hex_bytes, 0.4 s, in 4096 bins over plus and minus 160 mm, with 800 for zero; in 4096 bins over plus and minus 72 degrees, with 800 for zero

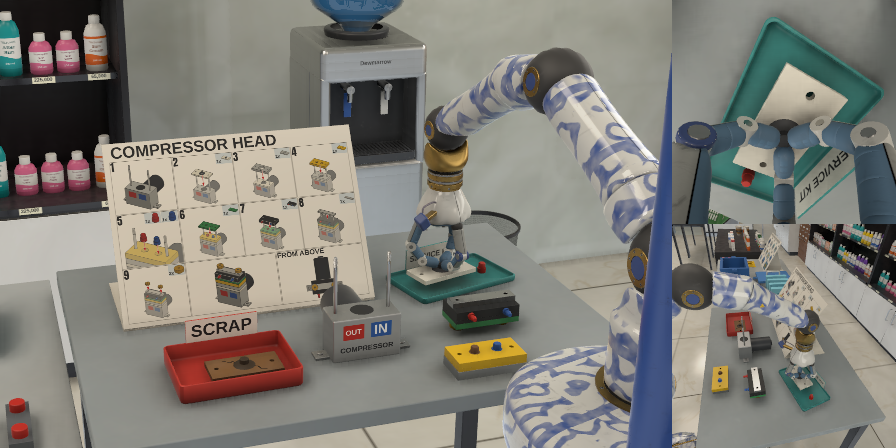R 187 765 1781, 0 100 1, -52 -1 85, 8, tips 0 -13 131, 11 6 131, -10 6 131. Base. Camera 797, 0 36 93, 100 -1 0

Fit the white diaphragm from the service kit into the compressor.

85E7CD3CC80480180EFFF800800800800800800800800800800800800
